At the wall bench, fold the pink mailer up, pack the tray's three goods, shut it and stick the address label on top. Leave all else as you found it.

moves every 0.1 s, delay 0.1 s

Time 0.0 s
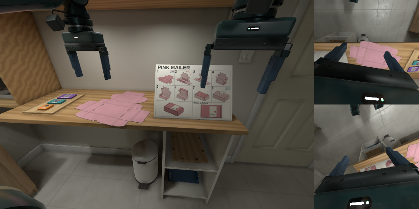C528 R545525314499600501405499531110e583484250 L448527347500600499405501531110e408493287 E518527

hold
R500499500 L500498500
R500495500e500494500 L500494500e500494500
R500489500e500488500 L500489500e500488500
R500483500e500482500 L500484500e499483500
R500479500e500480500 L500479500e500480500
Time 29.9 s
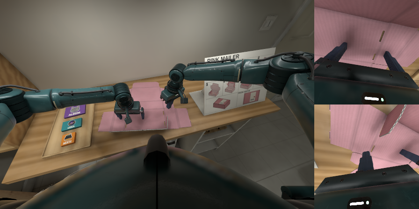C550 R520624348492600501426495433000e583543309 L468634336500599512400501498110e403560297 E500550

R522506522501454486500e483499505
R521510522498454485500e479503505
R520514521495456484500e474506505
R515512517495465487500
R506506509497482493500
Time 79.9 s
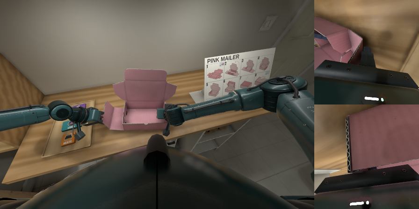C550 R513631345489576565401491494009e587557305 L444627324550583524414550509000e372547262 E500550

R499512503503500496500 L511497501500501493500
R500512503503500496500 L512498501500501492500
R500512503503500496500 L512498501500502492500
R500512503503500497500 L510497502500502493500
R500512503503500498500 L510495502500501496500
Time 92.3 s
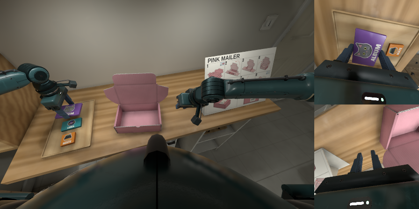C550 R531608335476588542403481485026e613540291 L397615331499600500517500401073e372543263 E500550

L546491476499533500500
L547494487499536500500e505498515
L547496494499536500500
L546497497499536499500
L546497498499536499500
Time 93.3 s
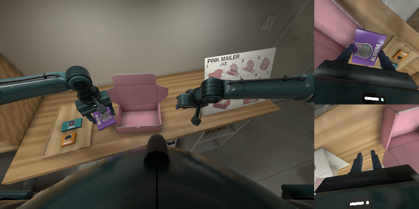C550 R531609335476588542403481485026e612540291 L446610321500600500412500452073e383544282 E500550

L560507525500531500500e550505543
L539505516500520500500
L514501506
L500499501
hold
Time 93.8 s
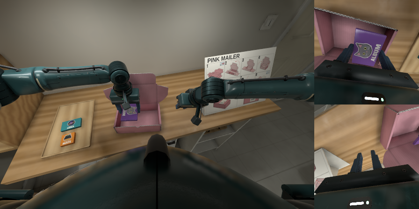C550 R530608335476588541403481485026e612540290 L470613330500600500400500493073e402546300 E500550

L500503500
L499516501
L498530500
L498538500
L499538500
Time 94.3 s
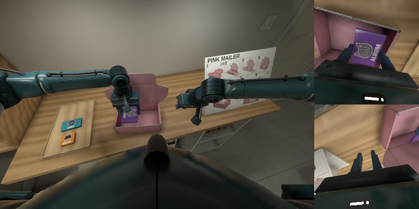C550 R531608335476588542403481485026e612540290 L469619330500600500400500493073e403549300 E500550

L500532500
L500523500
L500513500
hold
hold
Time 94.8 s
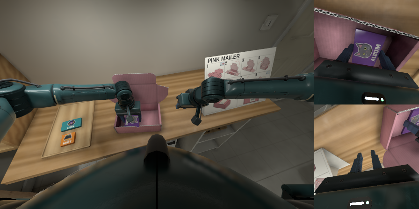C550 R531608335476588542403481485026e612540290 L469633330500600500400500493074e404556299 E500550

hold
L500501500500500500511
hold
L500501500
hold
L500486500e498491501
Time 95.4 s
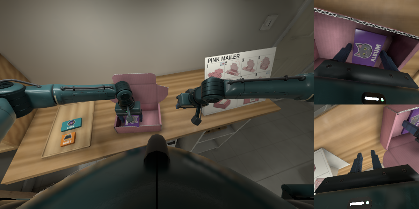C550 R531608335476588541403481485026e612540290 L469633330500600500400500493084e404556299 E500550

L500460500e495478502
L492446496500496500485e485472496
L476452489500488500500
L459468482500479500500
L447482477500473500500
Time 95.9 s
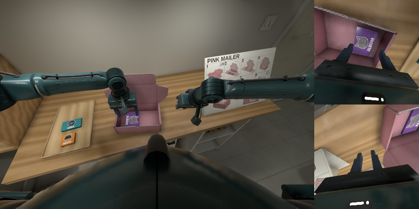C550 R530609335476588542403481485026e612540290 L465616328500600500401500485071e398548297 E500550

L442491477500469500500
L442495481499467500500
L446497488499467500500
L450500495500467500500
L453502500500467500500
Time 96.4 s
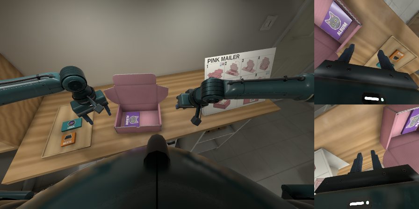C550 R531609335476588542403481485026e613540290 L437610319500600500423500436069e377544274 E500550

L454503504500467500500
L456503506500467500500
L457504505500467500500
L456503505500467500500
L456503505500467500500
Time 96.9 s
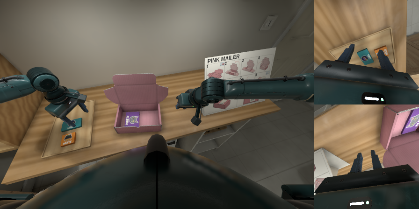C550 R531609335476588542403481485026e612540290 L413611320500600500474500404069e371543260 E500550

L456503506500467500500
L456504505500467500500
L466502504501474500500
L483501502501487500500
L496500501500497501500
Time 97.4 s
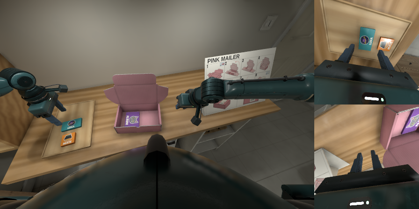C550 R531609335476588542403481485026e613540290 L391613323500600500530500405069e369542253 E500550

hold
hold
L505516501e501500506
L509531502e503503512
L509536503
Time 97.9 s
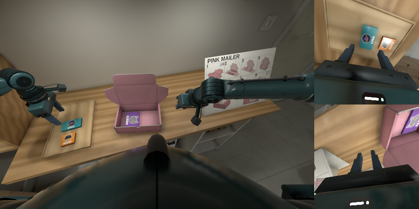C550 R531609335476588542403481485026e612540291 L391615324500600500533500406069e369542254 E500550

L505532502
L502528500
L501524500
L500515500
hold
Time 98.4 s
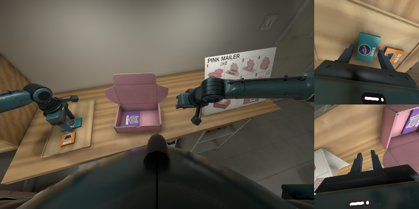C550 R531608335476588542403481485026e612540290 L393631324500600500533500406069e371546260 E500550

hold
L500500500500500499497
hold
L500500500500500500497
hold
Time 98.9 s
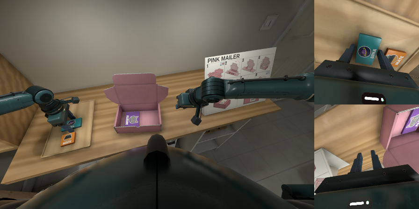C550 R531608335476588542403481485026e612540290 L393632324500600500533500406066e371546260 E500550

L500500500500500500497
hold
L500500500500500500497
hold
L500500500500500500497
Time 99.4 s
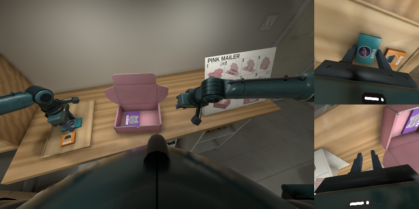C550 R531608335476588542403481485026e613540290 L393632324500600500533500406057e371546260 E500550

hold
L500500500500500500497
hold
L500497500
L500487500
L500475500
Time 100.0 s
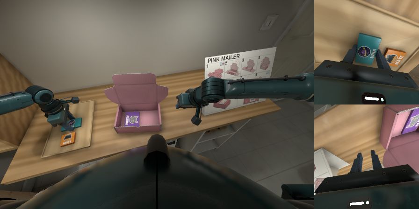C550 R531608335476588542403481485026e613540290 L393632324500600500533500406054e371546260 E500550

L500469500
L500470500
L500481500
hold
hold
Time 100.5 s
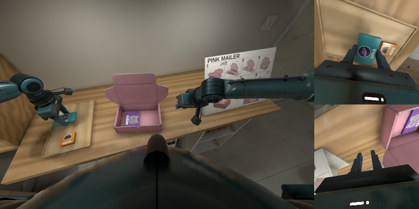C550 R531608335476588542403481485026e612540290 L393619324500600500533500406054e370543256 E500550

hold
L522489494500513500500
L544480488500527500500
L551479488500534501500
L545487492500534501500e504497514
L541492495499534500500
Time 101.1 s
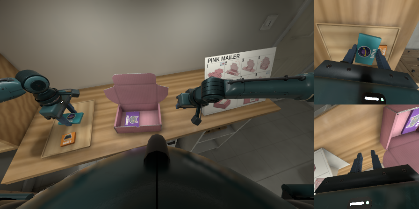C550 R531608335476588542403481485026e612540291 L407613321500600500503500400054e370542257 E500550

L539495496499534500500
L539496496500533500500
L539497497500533500500
L541497499499533500500
L545497501499533500500
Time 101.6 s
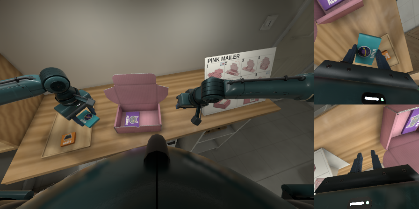C550 R531608335476588542403481485026e612540290 L428610318499600500445500417054e374543267 E500550

L553498506500531499500e526502541
L560500511500528499500e535501548
L565501516500524500500e543502551
L565502518500521500500e550506548
L564502519500520500500e552505542
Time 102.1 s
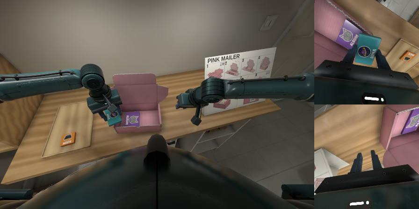C550 R531608335477588542403481485026e612540290 L456610322500600500410500457054e389544290 E500550

L563504518500519500500e554505536
L561509518501518500500e556506530
L554519516501516499500
L533539510500510499500
L512554504
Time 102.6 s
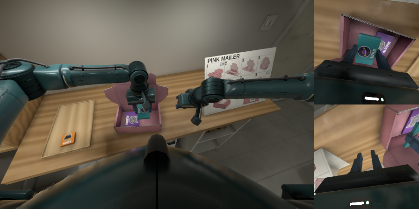C550 R531608335476588542403481485026e612540290 L488614331500600500401500490054e418548307 E500550

L500549501
L497531500
L499514500
L499505500
hold
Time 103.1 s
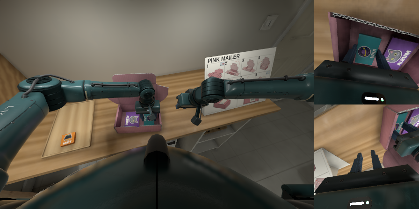C550 R531608335476588542403481485026e612540290 L491633332500600499400500493054e423558307 E500550

hold
L500500500501500501511
hold
hold
hold
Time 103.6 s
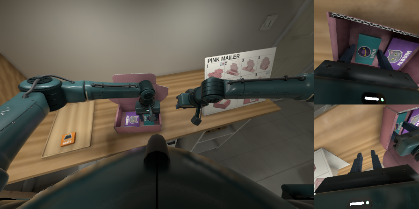C550 R531608335476588542403481485026e612540290 L491633332500600500400500493065e423558307 E500550

L500485500e497489502
L500458500e494476504
L489446498500500500508e481469500
L471455491499499500500
L453471486499498500500
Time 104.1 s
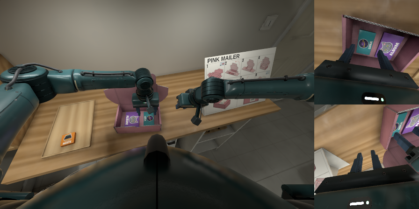C550 R530608335476588542403481485026e612540290 L488618331500600501400500493071e420551308 E500550

L441485483500497500500
L435493481500497500500
L433495480499497500500
L433496480499497500500e450491453
L433497481499496501500
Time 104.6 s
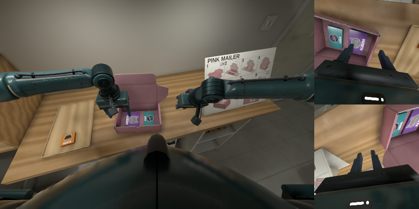C550 R531609335476588541403481485026e613540290 L457610322501600500401501488073e392545292 E500550

L433499482499495501500
L433502483500494500500
L432504484500493500500
L432505485500493501500
L432506486499492501500
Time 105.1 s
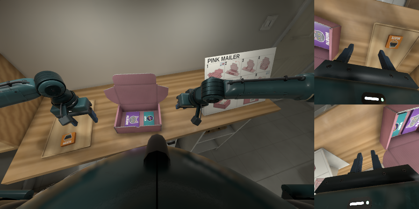C550 R531609335476588542403481485026e613540290 L422611313501600501403501478073e372542263 E500550

L432506486499491500500
L447504488500493500500
L473502494500497501500
hold
hold
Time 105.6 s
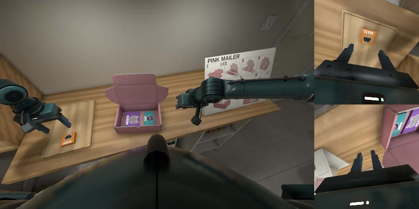C550 R531608335476588542403481485026e613540291 L397613308500600500405500468073e367540242 E500550

L501500500
hold
hold
L501500500
hold
hold
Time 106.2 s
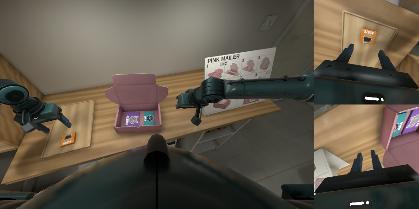C550 R531609335476588542403481485026e612540290 L397613308500600500405500468073e367540242 E500550

hold
L502515495500499500500
L503531491
L503536490500499499500
L501532494
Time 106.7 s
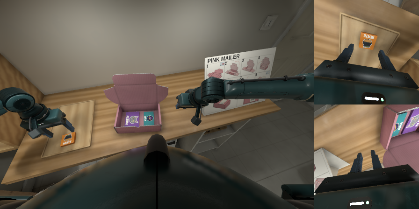C550 R531609335476588542403481485026e612540290 L398621306500600500406500467073e367540242 E500550

L500528497
L500524499
L500515500
hold
hold
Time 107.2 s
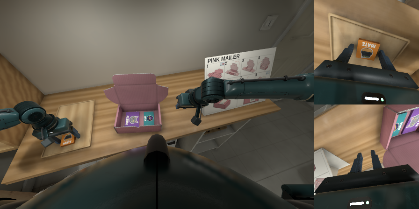C550 R531609335476588541403481485026e612540290 L398633305501600500406500466073e367543246 E500550

L500499500500500500497
hold
hold
L500500500500500500497
hold
L500500500500500500497
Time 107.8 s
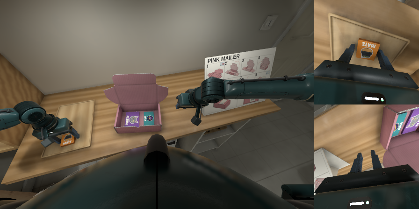C550 R531609335476588542403481485026e612540290 L398632305501600500406500466067e367543246 E500550

hold
L500500500500500500497
hold
L500500500500500500497
hold
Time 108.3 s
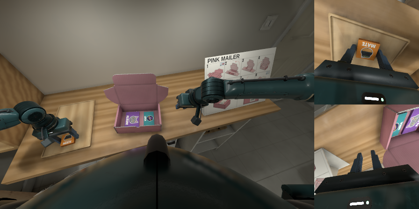C550 R531609335476588542403481485026e612540290 L398632305501600500406500466061e367543246 E500550

L500500500500500500497
hold
L500500500500500500497
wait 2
L500498500
L500487500
L500475500
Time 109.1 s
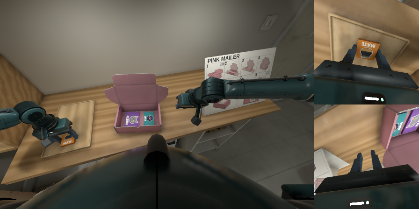C550 R531609335476588542403481485026e612540290 L398632305501600500406500466055e367543246 E500550

L500469500
L500471500
L500482500
L500493500
hold
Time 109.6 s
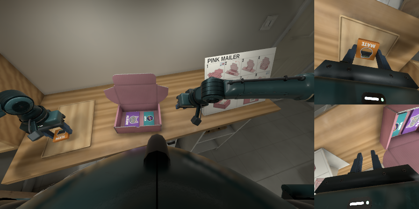C550 R531609335476588542403481485026e612540290 L398619305501600500406501466055e367540241 E500550

hold
L523489500500502500500
L546478501500504500500
Re500500501 L558478509500506500500e505502536
L558485517500508500500e510501551
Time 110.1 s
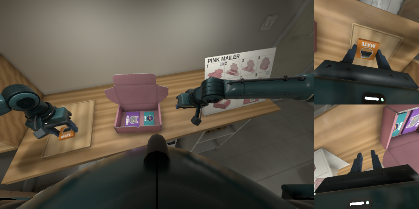C550 R531609335476588542403481485026e612540290 L410614305500600500405500470055e367541244 E500550

L557491524500509500500
L557494526500508500500
L558496527500507500500
L558499527500506500500
L558501526500506499500
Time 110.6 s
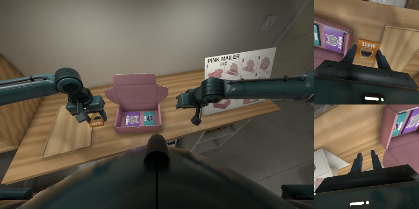C550 R531609335476588542403481485026e612540290 L440610317500600500401500484055e377542274 E500550

L558503525501505499500e543504549
L556507524501504500500
L552513523501504500500
L534532515
L514549506
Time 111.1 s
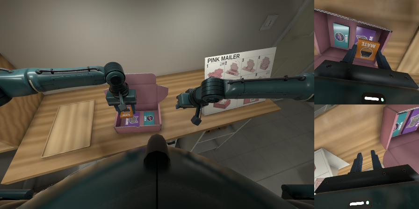C550 R531608335476588542403481485026e612540290 L469614330500600500400500492055e399546298 E500550

L501546501
L498530500e503512499
L499514500e501502500
L500505500500501500500
hold
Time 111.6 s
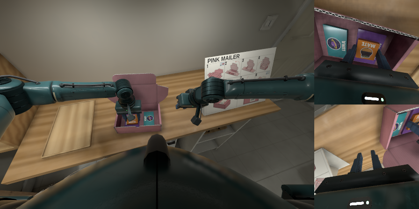C550 R531608335476588542403481485026e612540290 L470631330500600500400500492055e405554300 E500550

hold
L499501500500500500511
hold
hold
L500500500
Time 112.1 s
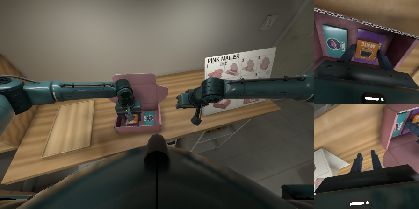C550 R531608335476588542403481485026e612540290 L470631330500600500400500493066e405554300 E500550

L500495500
L500474500
R498500501499499501474 L498454500502500500460
R490500504493496506500 L490457501511500501500
R481499511487493513500 L480473501522500502500
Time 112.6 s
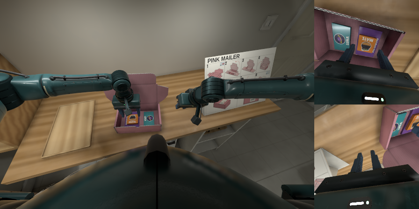C550 R530609335475588540403479484020e612540290 L469618330500600503400500493062e403550300 E500550

R481497526486493515500 L473489502528500502500
R486495541488494515500 L472496502530500502500
R491495548490496514500 L472500501531500502500
R494495546492497512500 L475499501529500502500e477507474
R497497529495498507500 L484499501519500501500
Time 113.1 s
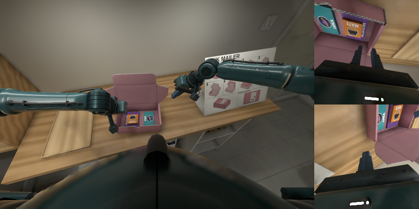C550 R523607353449585517414452482000e607544295 L455614331496585552400500493026e388548287 E500550

hold
R501500501
hold
hold
hold
hold
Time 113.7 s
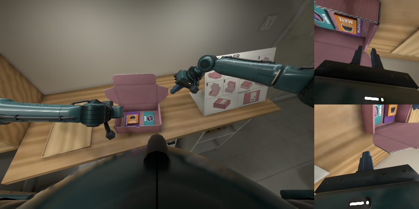C550 R522606358446583513416448483000e603546298 L453614332496579561400500493026e384549283 E500550

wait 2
L499518501
L499536502
L499542501500501500500
R499500500 L499534501500501500474
R492500499 L500519500
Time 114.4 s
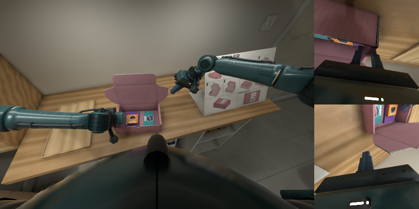C550 R522606358446583513416448483000e603546297 L452627332496579561400500493026e386555284 E500550

R484501498 L500507500
R479501496e488496508 L500505500e502499503
R480501494 L499508500
R488500488503501499500 L499509500
R497502481506501498500
